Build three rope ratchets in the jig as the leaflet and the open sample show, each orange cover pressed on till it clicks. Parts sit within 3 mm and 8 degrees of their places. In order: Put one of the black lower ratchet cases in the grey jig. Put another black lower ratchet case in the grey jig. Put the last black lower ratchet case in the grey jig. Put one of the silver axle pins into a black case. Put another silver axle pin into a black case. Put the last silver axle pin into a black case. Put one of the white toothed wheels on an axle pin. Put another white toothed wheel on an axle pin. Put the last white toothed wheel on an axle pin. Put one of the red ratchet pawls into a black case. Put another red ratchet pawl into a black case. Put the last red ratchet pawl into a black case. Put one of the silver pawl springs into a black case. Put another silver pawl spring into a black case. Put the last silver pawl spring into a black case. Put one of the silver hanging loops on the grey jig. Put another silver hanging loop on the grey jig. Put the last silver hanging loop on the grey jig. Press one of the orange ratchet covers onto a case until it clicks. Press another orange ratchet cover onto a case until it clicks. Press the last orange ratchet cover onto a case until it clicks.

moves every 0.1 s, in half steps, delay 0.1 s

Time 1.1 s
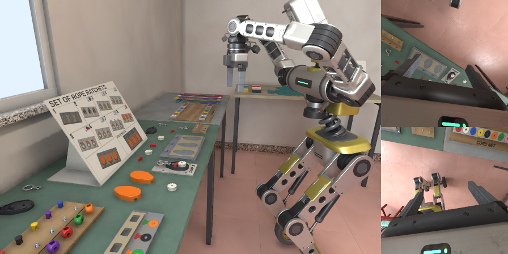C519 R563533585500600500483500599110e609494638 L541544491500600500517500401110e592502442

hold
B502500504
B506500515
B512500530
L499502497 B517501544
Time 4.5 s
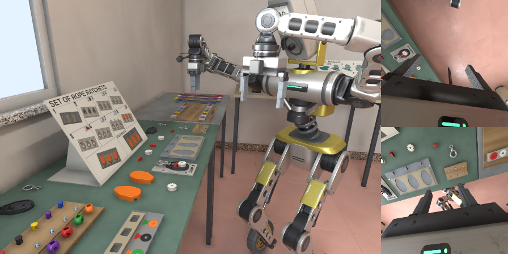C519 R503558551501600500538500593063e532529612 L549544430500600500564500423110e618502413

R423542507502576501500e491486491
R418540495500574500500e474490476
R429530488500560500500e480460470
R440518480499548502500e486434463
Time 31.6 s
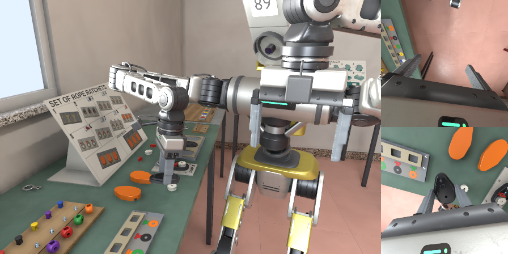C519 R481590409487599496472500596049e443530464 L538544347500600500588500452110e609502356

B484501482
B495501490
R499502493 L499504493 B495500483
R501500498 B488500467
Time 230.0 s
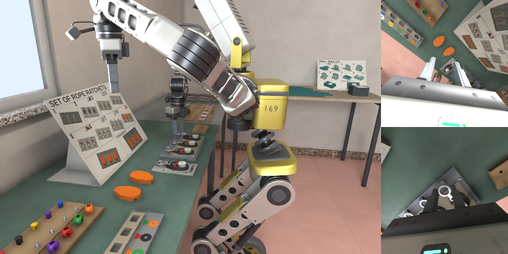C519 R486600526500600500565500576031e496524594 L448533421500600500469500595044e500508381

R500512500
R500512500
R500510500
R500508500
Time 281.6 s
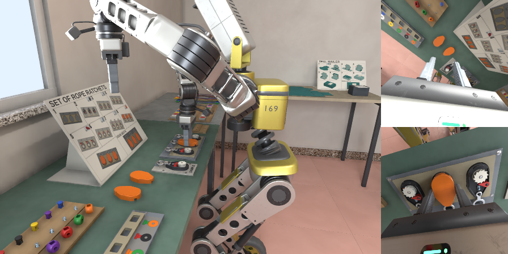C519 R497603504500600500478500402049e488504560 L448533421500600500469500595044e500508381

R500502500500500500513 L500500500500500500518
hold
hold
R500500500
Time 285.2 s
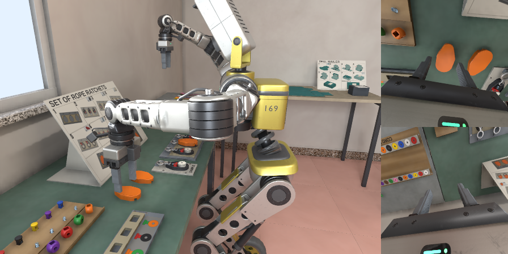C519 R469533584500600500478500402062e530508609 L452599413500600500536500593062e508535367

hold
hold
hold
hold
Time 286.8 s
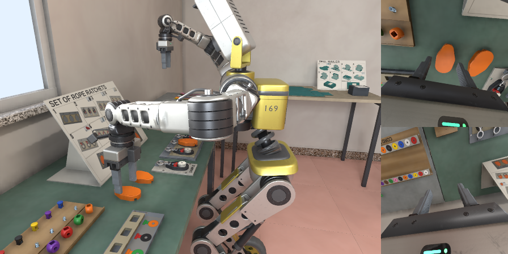C519 R469533584500600500478500402062e530508609 L452601413500600500536500593062e508536367

L501524503
L500518500
L500514500
L500508500
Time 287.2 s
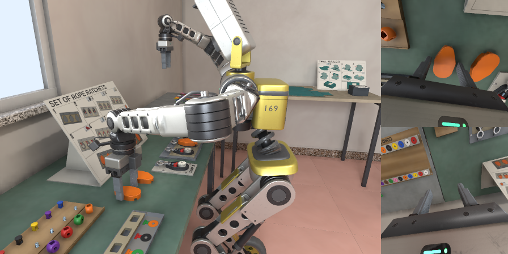C519 R469533584500600500478500402062e530508609 L453606413500600500536500593062e507536368

hold
hold
hold
hold
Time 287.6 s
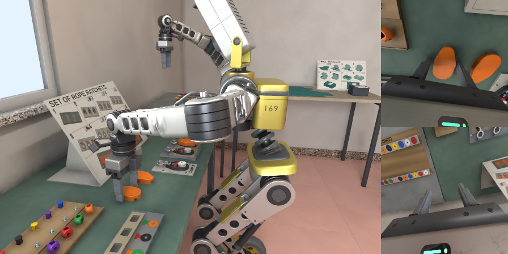C519 R469533584500600500478500402062e530508609 L452607413500600500536500593062e506537368

hold
hold
hold
hold
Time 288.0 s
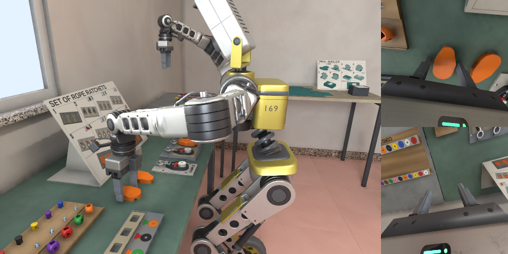C519 R469533584500600500478500402062e530508609 L453607413500600500536500593062e506537368

hold
hold
hold
hold
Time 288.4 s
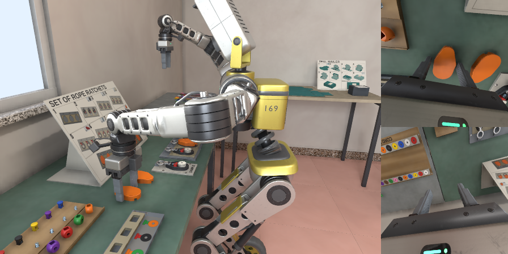C519 R469533584500600500478500402062e530508609 L453607413500600500536500593062e506537368

hold
hold
hold
hold
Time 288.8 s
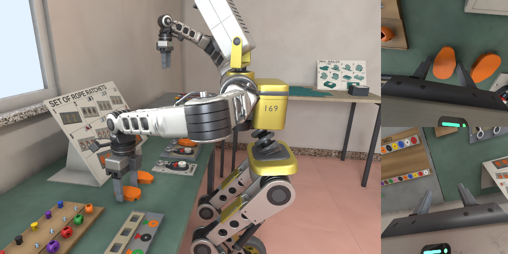C519 R469533584500600500478500402062e530508609 L453607413500600500536500593062e506537368

hold
hold
L500500500500500500460
L500500500500500500460
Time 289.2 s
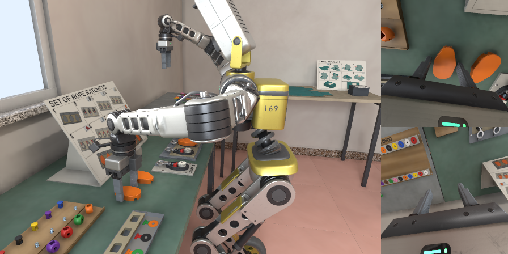C519 R469533584500600500478500402062e530508609 L453607413500600500536500593062e506537368

L500500500500500500460
L500500500500500500490
L500498500500500500490
L500484500500500500490
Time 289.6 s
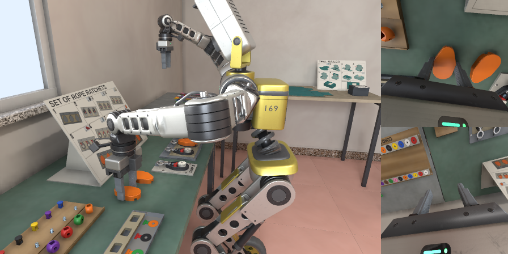C519 R469533584500600500478500402062e530508609 L453607413500600500536500593049e506537368

L501468503
L507448513
L516434529500498500500
L535436561500496500500
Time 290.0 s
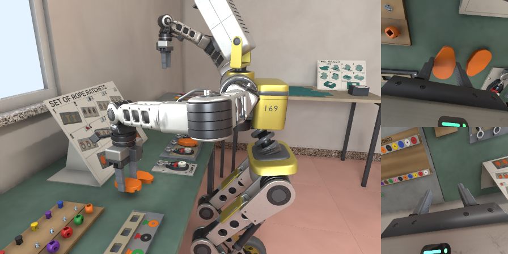C519 R469533584500600500478500402062e530508609 L454599415500600500536500593049e507536368

L551450590500494500500
L560468607500492500500
L563482613501492498500
L565492614501492498500
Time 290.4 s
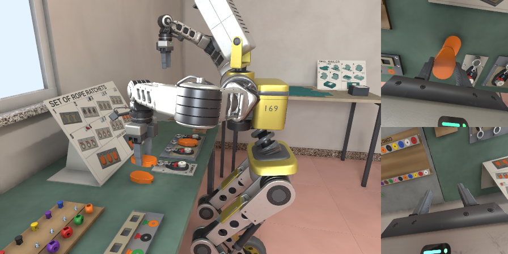C519 R469533584500600500478500402062e530508609 L466589437499600499530501595049e498528373

L564498616501492498500e422446574
L563502613501492498500
L562504610501492498500
L560510607503492499500
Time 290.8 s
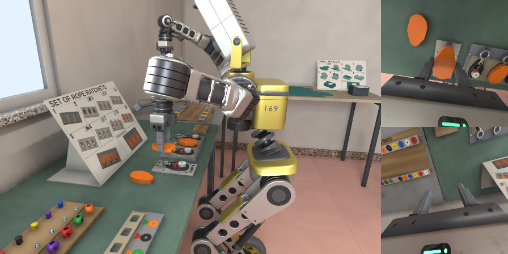C519 R469533584500600500478500402062e530508609 L478589458500600499525501597049e486520386

L555514602503492499500
L551522593503492499500e448480618
L544530582e460490613
L529538555503496499500
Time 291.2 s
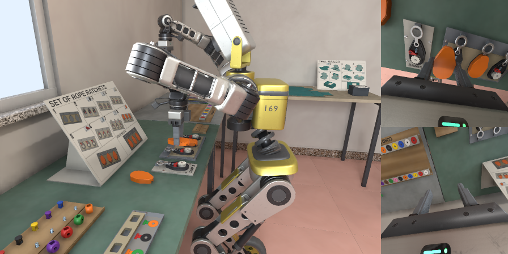C519 R469532584500600500478500402062e530508609 L490593480499600499520501598049e470513416

L514538528
L504524509
L501508503500500500500
hold
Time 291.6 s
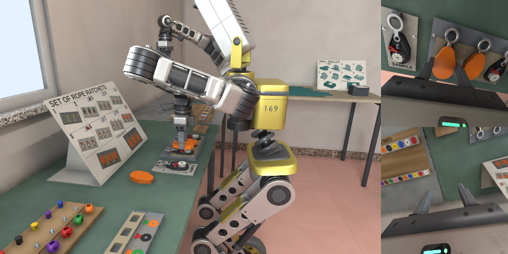C519 R469533584500600500478500402062e530508609 L492598484500600500519500598049e468516421

hold
hold
hold
hold
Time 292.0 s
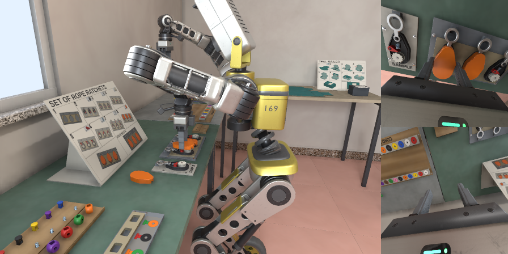C519 R469533584500600500478500402062e530508609 L492598484500600500519500598049e468516422

hold
hold
hold
hold
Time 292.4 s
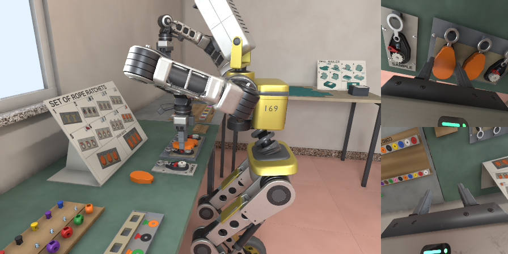C519 R469533584500600500478500402062e530508609 L492598484500600500519500598049e468516422

hold
hold
hold
hold
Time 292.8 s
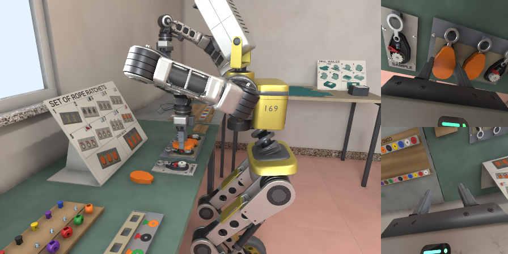C519 R469533584500600500478500402062e530508609 L492598484500600500519500598049e468516422

hold
hold
hold
hold
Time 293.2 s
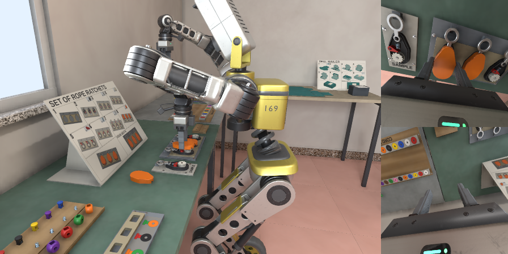C519 R469533584500600500478500402062e530508609 L492598484500600500519500598049e468516422

hold
hold
hold
hold
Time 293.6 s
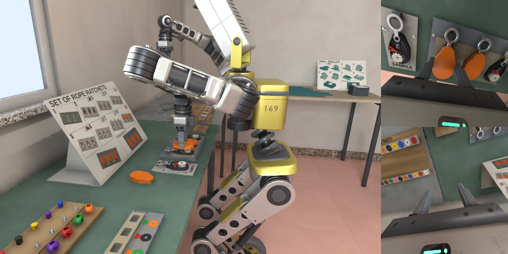C519 R469533584500600500478500402062e530508609 L492598484500600500519500598049e468516422

hold
hold
hold
hold
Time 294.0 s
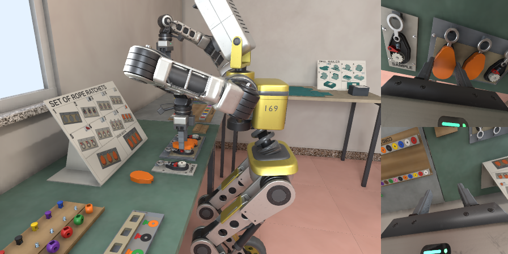C519 R469533584500600500478500402062e530508609 L492598484500600500519500598049e468516422

hold
hold
hold
hold
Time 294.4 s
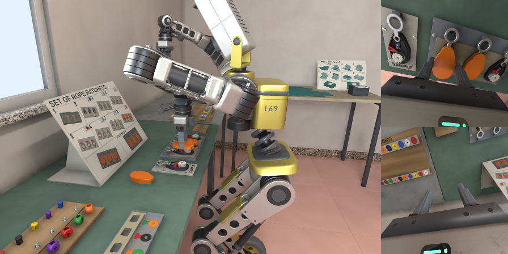C519 R469533584500600500478500402062e530508609 L492598484500600500519500598049e468516422

hold
hold
hold
hold
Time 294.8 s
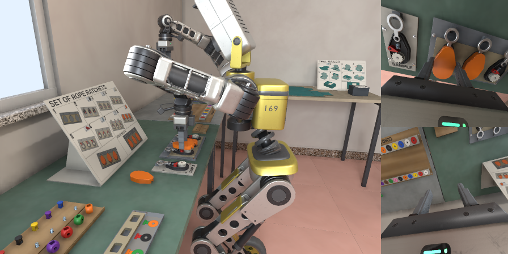C519 R469533584500600500478500402062e530508609 L492598484500600500519500598049e468516422

hold
hold
hold
hold
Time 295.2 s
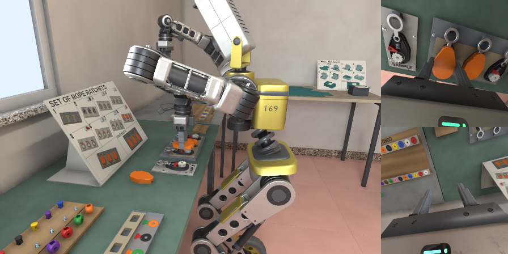C519 R469533584500600500478500402062e530508609 L492598484500600500519500598049e468516422

hold
hold
hold
hold
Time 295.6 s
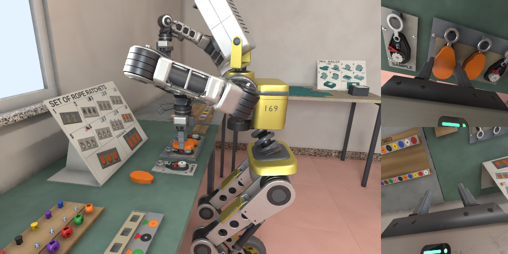C519 R469533584500600500478500402062e530508609 L492598484500600500519500598049e468516422

hold
L499504502
L501508503
L501512503
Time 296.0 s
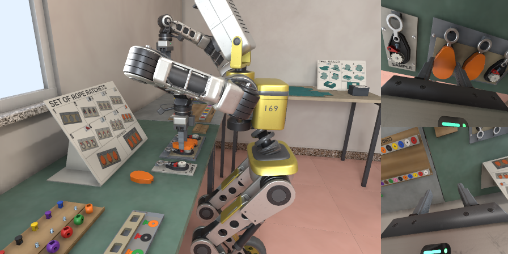C519 R469533584500600500478500402062e530508609 L492599484500600500519500598049e468516422

L502512501
L500514500
L500514500
L500512500
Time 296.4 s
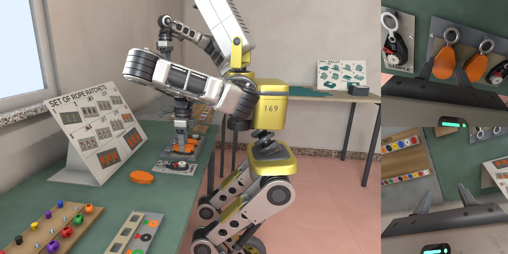C519 R469533584500600500478500402062e530508609 L492602484500600500519500598049e467517423

L500510500
hold
hold
hold
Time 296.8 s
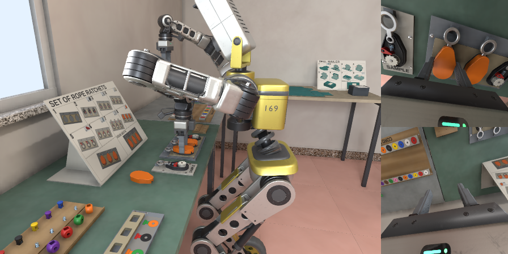C519 R469532584500600500478500402062e530508609 L492603484500600500519500598049e466518424

hold
hold
hold
hold
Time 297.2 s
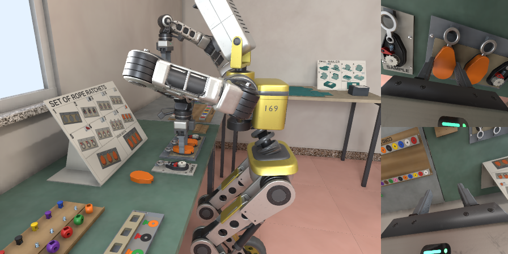C519 R469533584500600500478500402062e530508609 L492603484500600500519500598049e466518424

hold
hold
L500514500
L500522500
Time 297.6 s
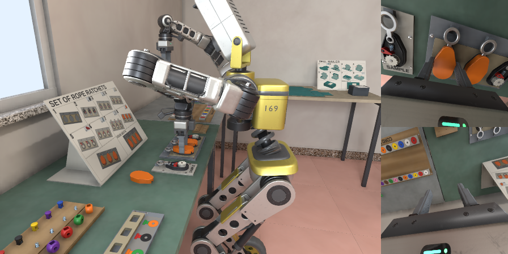C519 R470532584500600500478500402062e530508609 L492603484500600500519500598049e466518424

L500522500
hold
L500512500
L500504500
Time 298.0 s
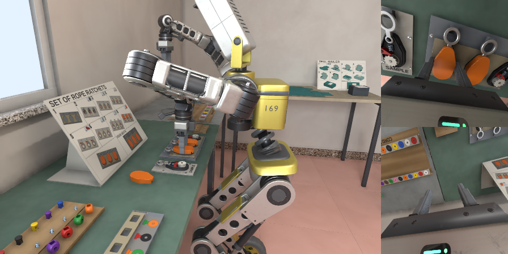C519 R470533584500600500478500402062e530508609 L492603484499600500519500598049e466519424

L500502500
hold
hold
hold
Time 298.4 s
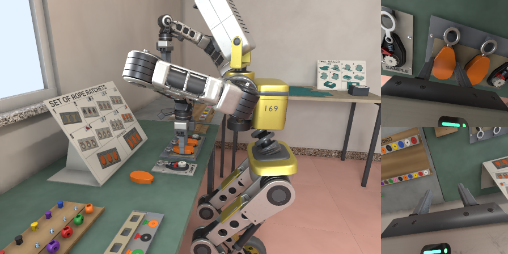C519 R469533584500600500478500402062e530508609 L492603484500600500519500598049e466519424

hold
hold
hold
hold
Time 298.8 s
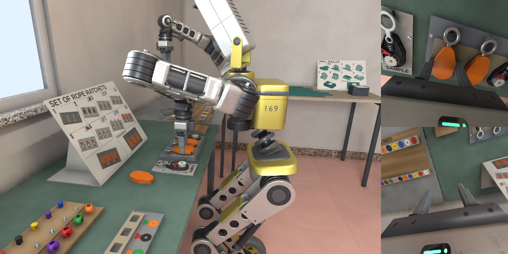C519 R469532584500600500478500402062e530508609 L492603484500600500519500598049e466519424

hold
hold
hold
hold
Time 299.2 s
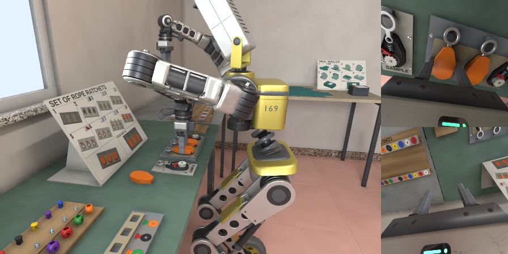C519 R469532584500600500478500402062e530508609 L492603484500600500519500598049e466519424

hold
hold
hold
hold
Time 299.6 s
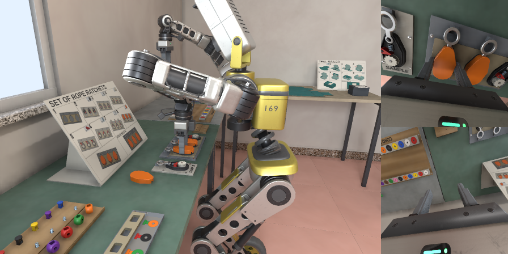C519 R469533584500600500478500402062e530508609 L492603484500600500519500598049e466519424

hold
hold
hold
hold
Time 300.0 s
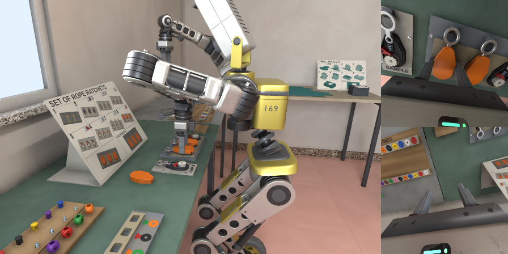C519 R469533584500600500478500402062e530508609 L492603484500600500519500598049e466519424

hold
hold
hold
hold
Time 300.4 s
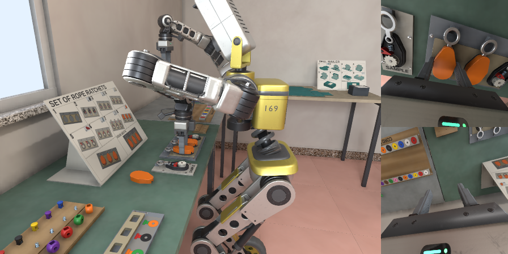C519 R469533584500600500478500402062e530508609 L492603484500600500519500598049e466519424

hold
hold
hold
hold
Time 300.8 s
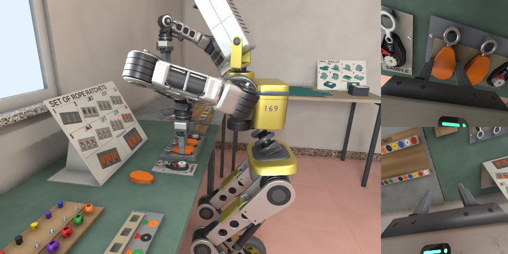C519 R469533584500600500478500402062e530508609 L492603484500600500519500598049e466519424

hold
hold
hold
hold
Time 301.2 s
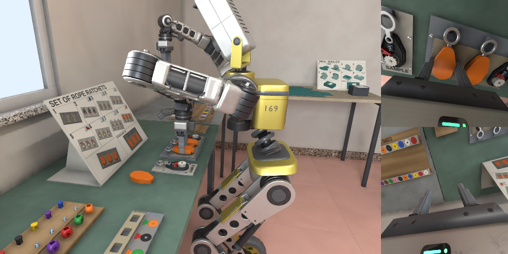C519 R469533584500600500478500402062e530508609 L492603484500600500519500598049e466519424

hold
hold
hold
hold
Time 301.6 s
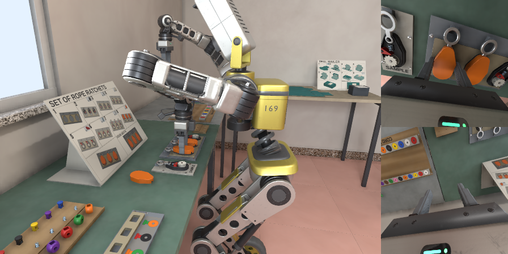C519 R469533584500600500478500402062e530508609 L492603484500600500519500598049e466519424

hold
hold
hold
hold
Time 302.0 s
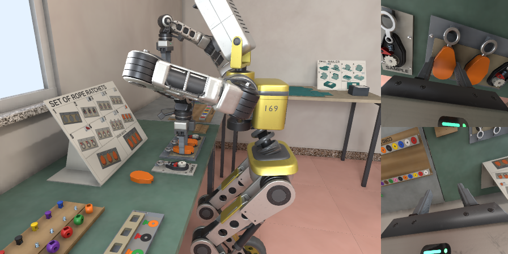C519 R469533584500600500478500402062e530508609 L492603484500600500519500598049e466519424

hold
hold
hold
hold
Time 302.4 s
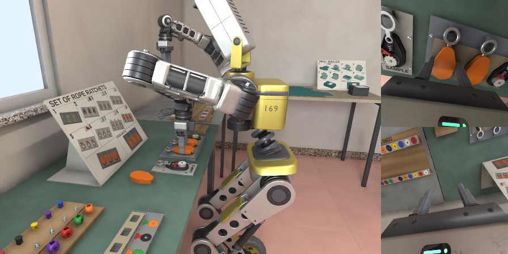C519 R469533584500600500478500402062e530508609 L492603484500600500519500598049e466519424

hold
hold
hold
hold
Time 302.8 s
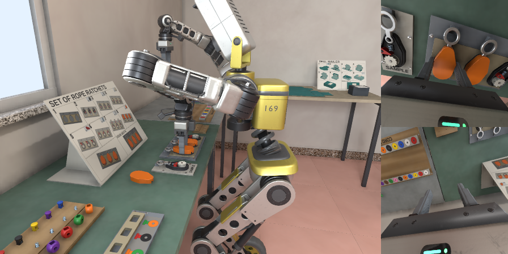C519 R469533584500600500478500402062e530508609 L492603484500600500519500598049e466519424

hold
hold
hold
hold
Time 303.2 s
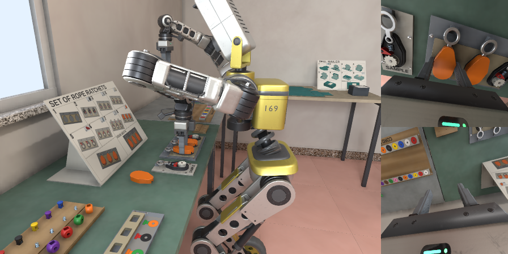C519 R469533584500600500478500402062e530508609 L492603484500600500519500598049e466519424

hold
hold
hold
hold
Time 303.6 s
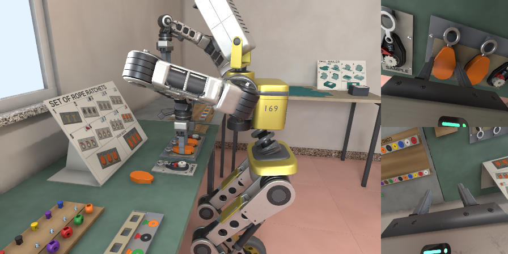C519 R469533584500600500478500402062e530508609 L492603484500600500519500598049e466519424

hold
hold
hold
hold
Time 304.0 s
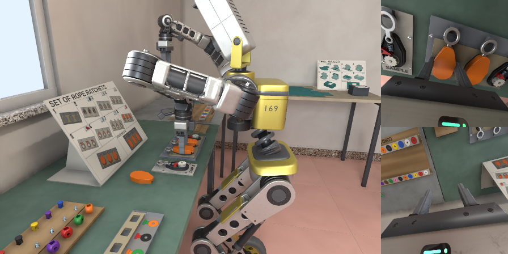C519 R469533584500600500478500402062e530508609 L492603484500600500519500598049e466519424

hold
hold
hold
hold
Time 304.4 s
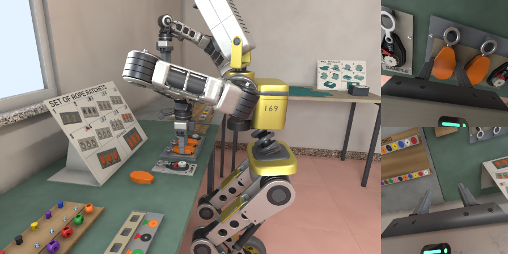C519 R469533584500600500478500402062e530508609 L492603484500600500519500598049e466519424

hold
hold
hold
hold
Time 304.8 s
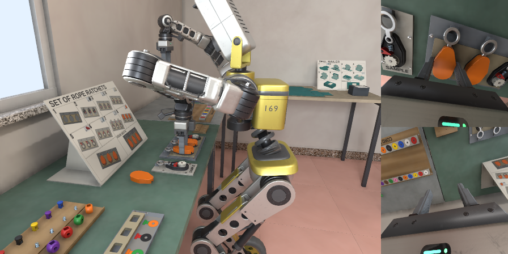C519 R469533584500600500478500402062e530508609 L492603484500600500519500598049e466519424

L500502500500500500513
hold
hold
hold
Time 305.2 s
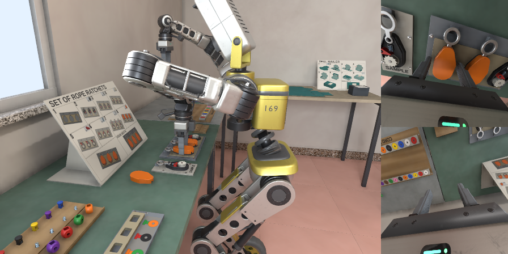C519 R469533584500600500478500402062e530508609 L492604484500600500519500598062e466519424

hold
L500488500
L498472499
L489454487500504500500
